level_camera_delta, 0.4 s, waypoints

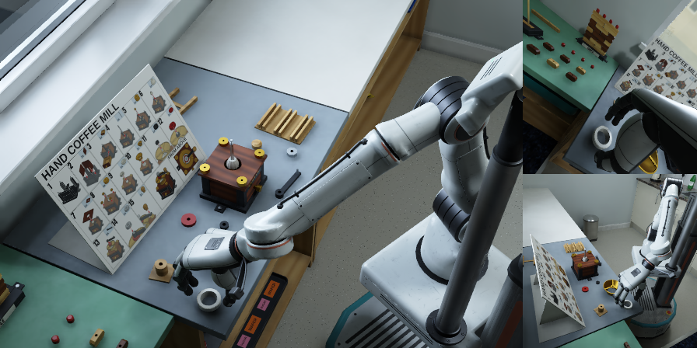R -122 1342 860, 0 100 0, -91 0 42, 69, tips 21 21 176, 34 112 178, 9 112 178, -14 57 94, -30 55 85. Base. Camera 1389, 0 74 67, 100 1 0

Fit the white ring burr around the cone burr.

R499519500500500500500t500500500i500501500m500500500r500500500l500500500 B500500500
